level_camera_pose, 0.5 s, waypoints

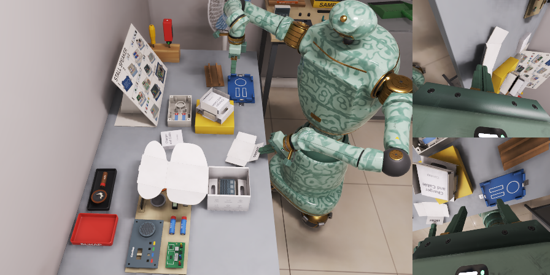R 126 912 1230, -1 100 -1, 12 1 99, 68. L 235 1085 893, -68 67 29, -62 -74 25, 0. Base. Camera 1126, 0 75 66, 100 -1 0
R531728558499600499512501599068 L559771473432567529438426525000 B500500500

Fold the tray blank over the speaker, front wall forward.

L557757474432567529438426525000
